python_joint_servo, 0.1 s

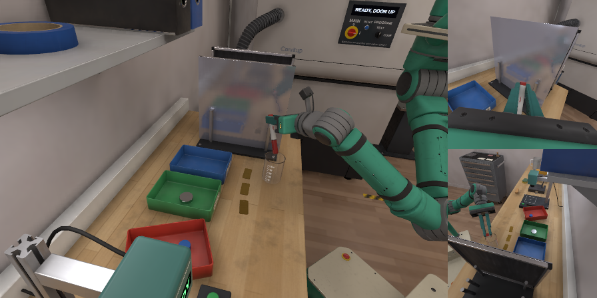R joints -141 55 65 120 -112 -73 39, 283 431 213, 91 -18 -37, -19 -98 -1, 16. Camera -270 986 588, 70 -46 -55, -53 -85 4
arm.servo_j([-2.465, 0.953, 1.138, 2.102, -1.951, -1.281, 0.679])
arm.gripper.move(0.016)

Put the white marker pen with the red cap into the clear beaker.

arm.servo_j([-2.469, 0.944, 1.141, 2.099, -1.949, -1.285, 0.687])
arm.gripper.move(0.000)
